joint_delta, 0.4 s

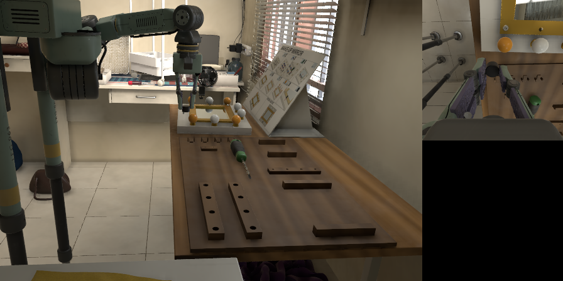R joints -104 101 69 131 67 98 58, 496 196 108, 0 -1 -100, 100 3 0, 22. Torso joints 590. Base. Camera 493 -881 366, 7 94 -33, 100 -6 5

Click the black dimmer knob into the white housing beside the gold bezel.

R441505541394541504680478
